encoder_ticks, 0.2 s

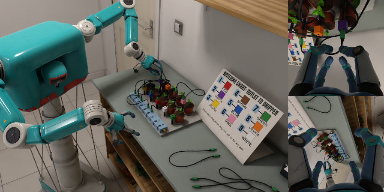R joints 60 24 -31 76 75 -80 -133, 564 -37 248, 14 63 -76, -99 7 -12, 100, tips 0 -57 124, 57 0 123, 0 57 123, -57 0 123. L joints 55 103 -86 139 22 -69 75, 373 507 191, 58 45 -68, -80 20 -56, 22, tips 0 17 123, 18 0 123, 0 -18 123, -18 0 123. Torso joints 526. Base. Camera 1094 -652 1003, -47 66 -59, 81 58 0
2732,2320,1692,2917,2899,1140,538,100,0,-57,124,57,0,123,0,57,123,-57,0,123,2671,3222,1066,3630,2299,1265,2904,22,0,17,123,18,0,123,0,-18,123,-18,0,123,526,0,0,2048

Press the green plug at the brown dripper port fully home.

2733,2319,1692,2914,2899,1141,536,101,0,-57,124,57,0,123,0,57,123,-57,0,123,2768,3194,1134,3597,2491,1225,2783,30,0,22,123,21,0,123,0,-22,123,-21,0,123,526,0,0,2048
